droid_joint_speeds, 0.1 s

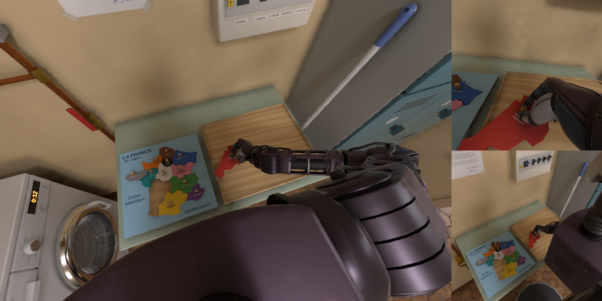R joints 10 61 -61 124 -9 -45 117, 374 -146 950, 18 53 -83, 95 -33 -1, 2, tips 12 28 105, 13 47 106, 5 38 53, -8 35 48, -18 35 43. Torso joints 845. Camera 109 -25 1546, 43 -15 -89, -34 -94 0

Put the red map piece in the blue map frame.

[0.34, -0.62, -0.37, -0.04, 0.07, -0.25, -0.48, 1.00, 0.000, 0.000, 0.000, 0.000, 0.000, 0.000, 0.000, 0.000, 0.000, 0.000, 0.000, 0.000, 0.000, 0.000, 0.000, 0.001]
